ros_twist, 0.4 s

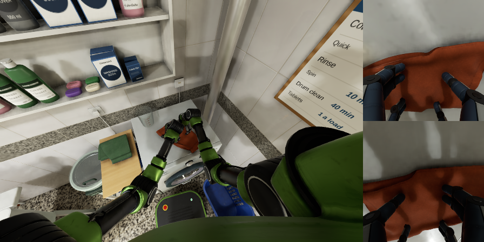R 595 -155 904, -8 7 -99, -86 -51 3, 73, tips 0 -46 145, 12 44 146, -12 44 147. L 549 -65 906, 2 -8 -100, 88 47 -2, 73, tips 0 46 145, 12 -44 147, -12 -45 146. Base. Head -14 54. Camera 105 -19 1716, 57 -14 -81, -24 -97 0

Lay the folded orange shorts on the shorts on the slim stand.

right_twist: {linear: {x: 0.000, y: -0.002, z: -0.016}, angular: {x: 0.00, y: 0.00, z: 0.00}}
right_gripper: {position: 0.073}
right_thumb: {thumb_x: 0.000, thumb_y: 0.000, thumb_z: 0.000}
right_index: {index_x: 0.000, index_y: 0.000, index_z: 0.000}
right_middle: {middle_x: 0.000, middle_y: 0.000, middle_z: 0.000}
left_twist: {linear: {x: 0.001, y: -0.001, z: -0.019}, angular: {x: 0.00, y: 0.00, z: 0.00}}
left_gripper: {position: 0.073}
left_thumb: {thumb_x: 0.000, thumb_y: 0.000, thumb_z: 0.000}
left_index: {index_x: 0.000, index_y: 0.000, index_z: 0.000}
left_middle: {middle_x: 0.000, middle_y: 0.000, middle_z: 0.000}
cmd_vel: {linear: {x: 0.000, y: 0.000}, angular: {z: 0.000}}
head: {pan: 0.00, tilt: 0.00}
